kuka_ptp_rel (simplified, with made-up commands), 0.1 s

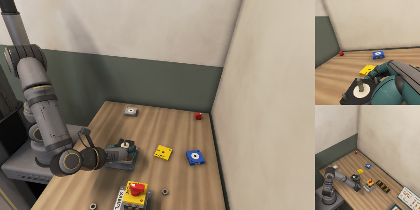R joints -35 4 -77 134 73 74 -64, 376 -22 904, -1 83 -56, 100 0 -1, 50, tips 12 8 105, 18 71 105, 3 71 105. Torso joints 414. Base. Camera 526 -449 1402, -8 82 -57, 99 13 6

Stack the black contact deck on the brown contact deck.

PTP_REL {A1 0.65, A2 1.57, A3 0.42, A4 0.01, A5 1.09, A6 1.09, A7 -0.75}
GRIP(35.2)
